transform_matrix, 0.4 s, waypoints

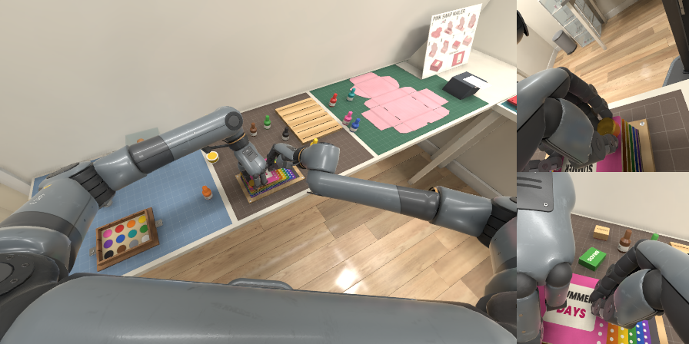R 522 -10 84, -7 43 -90, 94 34 9, 0, tips 16 41 123, 24 52 124, 6 49 123, -13 41 61. L 458 48 81, -2 -2 -100, 61 80 -3, 17, tips 18 -31 123, 25 -66 125, 6 -62 124, -14 -43 57. Base. Head 4 56. Camera 121 5 640, 56 4 -83, 7 -100 0
right matrix: -0.344 0.936 -0.072 0.522 0.838 0.341 0.425 -0.010 0.423 0.085 -0.902 0.084; gripper: 0.000; thumb: 0.016 0.041 0.123; index: 0.024 0.052 0.124; middle: 0.006 0.049 0.123; ring: -0.013 0.041 0.061
left matrix: -0.795 0.606 -0.016 0.458 0.606 0.795 -0.022 0.048 -0.001 -0.028 -1.000 0.081; gripper: 0.017; thumb: 0.018 -0.031 0.123; index: 0.025 -0.066 0.125; middle: 0.006 -0.062 0.124; ring: -0.014 -0.043 0.057
base: 0.000 0.000 0.000
head: 0.068 0.977

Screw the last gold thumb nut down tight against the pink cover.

right matrix: -0.340 0.937 -0.076 0.521 0.840 0.339 0.424 -0.011 0.423 0.081 -0.902 0.081; thumb: 0.017 0.045 0.122; index: 0.024 0.050 0.124; middle: 0.006 0.050 0.123; ring: -0.013 0.042 0.061
left matrix: -0.558 0.829 -0.031 0.457 0.830 0.558 -0.013 0.048 0.006 -0.033 -0.999 0.080; gripper: 0.001; thumb: 0.018 -0.060 0.111; index: 0.024 -0.048 0.119; middle: 0.006 -0.050 0.118; ring: -0.013 -0.043 0.057
